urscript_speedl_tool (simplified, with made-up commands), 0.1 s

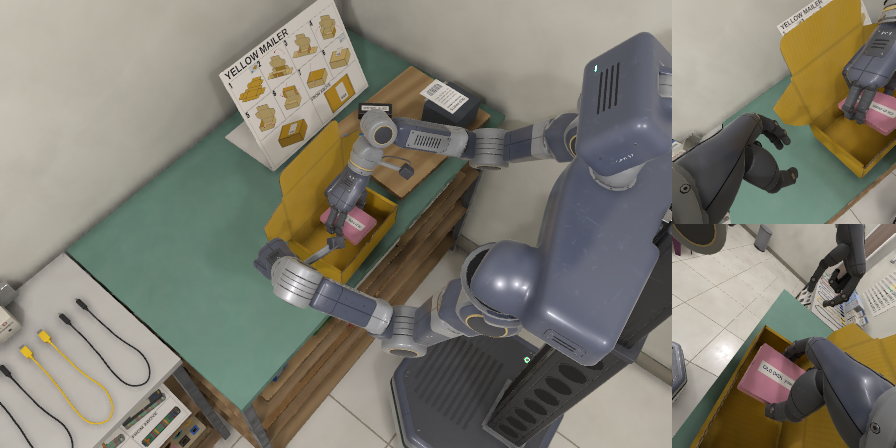R 30 1141 729, 1 100 1, -65 1 -76, 74, tips 15 4 125, 23 93 126, 7 94 125, -10 43 56, -22 42 51. L -99 1076 566, 12 98 17, 62 6 -78, 36, tips 15 -21 124, 23 -72 125, 6 -72 125, -10 -40 66, -22 -40 59. Base. Camera 2039, 0 85 53, 100 0 0

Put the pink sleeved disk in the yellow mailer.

right: speedl(in_tool([-0.008, 0.022, 0.003, 0.00, -0.02, -0.07]), a=5)
right: rq_move(97)
right: set_thumb([-0.001, -0.012, 0.000])
right: set_index([0.001, 0.009, 0.000])
right: set_middle([0.001, 0.010, 0.000])
right: set_ring([0.000, 0.000, 0.000])
right: set_little([0.000, 0.000, 0.000])
left: speedl(in_tool([-0.007, 0.002, 0.000, 0.00, 0.00, 0.00]), a=5)
left: rq_move(160)
left: set_thumb([0.000, 0.000, 0.000])
left: set_index([0.000, 0.000, 0.000])
left: set_middle([0.000, 0.000, 0.000])
left: set_ring([0.000, 0.000, 0.000])
left: set_little([0.000, 0.000, 0.000])
set_base([0.000, 0.000, 0.00])
